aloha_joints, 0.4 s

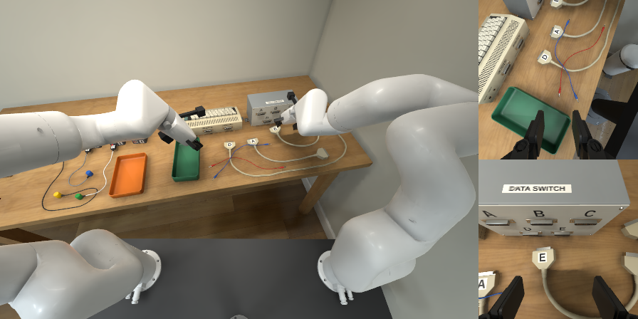R joints 16 15 -5 128 7 5 -6, 642 -223 102, 52 10 -85, 19 -98 0, 89. L joints 33 -24 -15 146 16 38 -49, 443 168 192, 23 -36 -90, -83 -55 1, 40. Camera -28 0 718, 59 0 -80, 0 -100 0
[0.577, -0.419, -0.267, 2.552, 0.273, 0.669, -0.859, 0.45, 0.279, 0.266, -0.084, 2.228, 0.119, 0.087, -0.101, 1.00]

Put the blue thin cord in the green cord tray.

[0.647, -0.093, -0.165, 2.452, 0.346, 0.385, -0.684, 0.45, 0.138, 0.103, -0.032, 2.271, 0.210, 0.216, -0.276, 1.00]
